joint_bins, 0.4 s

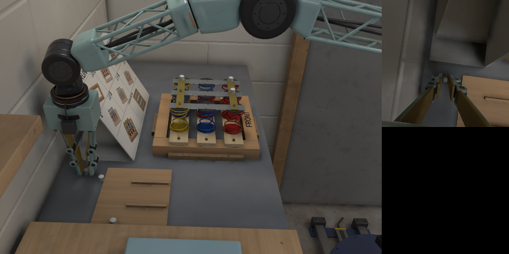R joints 11 73 38 -6 69 98, 1088 -247 877, -3 -9 -100, -95 30 0, 20. Torso joints 171. Base. Camera 1049 647 1575, -24 -80 -55, -96 28 2

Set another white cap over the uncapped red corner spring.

128 127 128 128 129 128 1 128 128 128 128
